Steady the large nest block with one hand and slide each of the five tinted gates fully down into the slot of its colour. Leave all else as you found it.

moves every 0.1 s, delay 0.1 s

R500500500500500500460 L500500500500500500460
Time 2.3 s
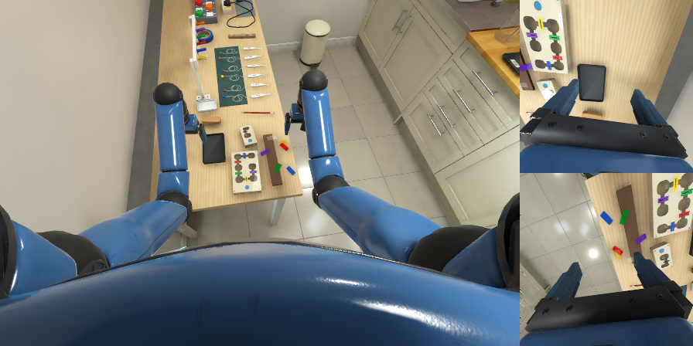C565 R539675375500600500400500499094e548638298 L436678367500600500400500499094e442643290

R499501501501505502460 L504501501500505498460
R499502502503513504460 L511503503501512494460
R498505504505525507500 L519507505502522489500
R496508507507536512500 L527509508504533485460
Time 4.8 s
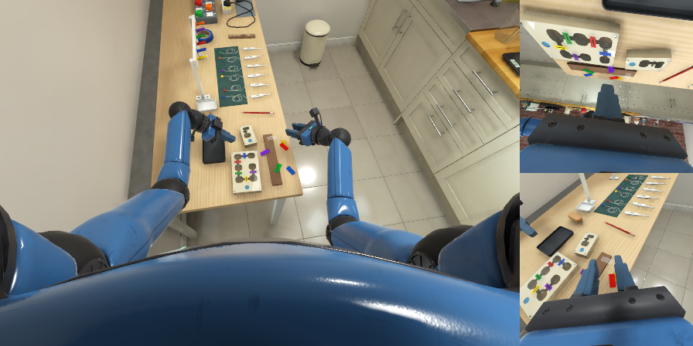C565 R533688388441555559571500571031e557650274 L474691377569572501499500600000e441638298

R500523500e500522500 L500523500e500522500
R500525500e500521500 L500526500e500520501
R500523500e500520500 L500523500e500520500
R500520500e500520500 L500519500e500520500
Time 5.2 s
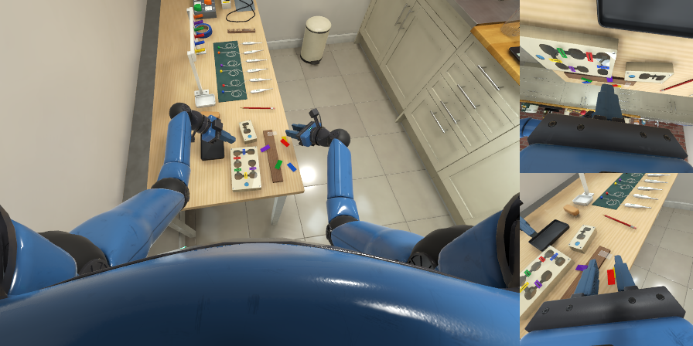C565 R528687384440555558570500572031e554646270 L470690372570572501498500600000e438634292

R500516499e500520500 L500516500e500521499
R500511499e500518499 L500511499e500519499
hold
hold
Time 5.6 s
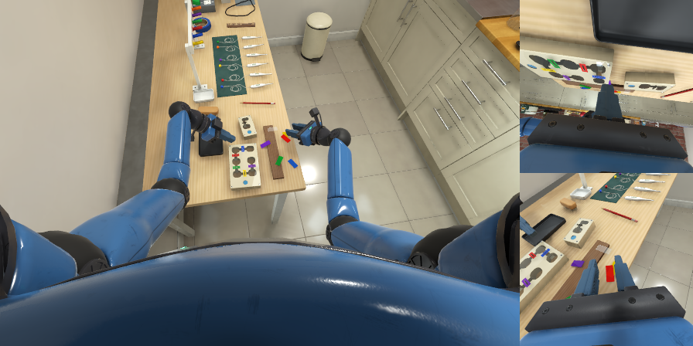C565 R533682388439555558569500573031e560644275 L474685375569572502497500600000e443633296

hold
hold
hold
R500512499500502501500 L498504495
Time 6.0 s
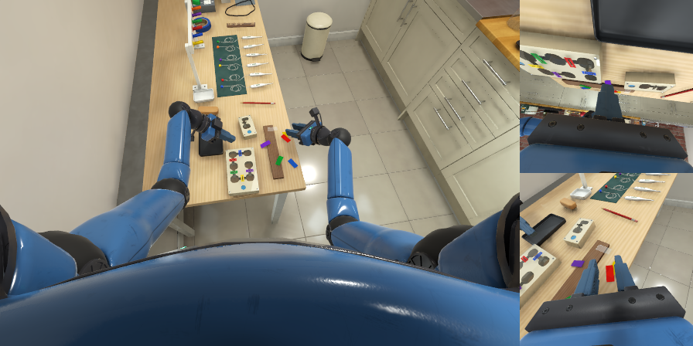C565 R533682388439555558569500573031e560644275 L474685375569572502497500600000e443633296

R500523499500504501500 L495507491
R500526498500504500500 L494508489500499500500
R499523498 L495508488
R500516498500501500500 L495508488500499500500
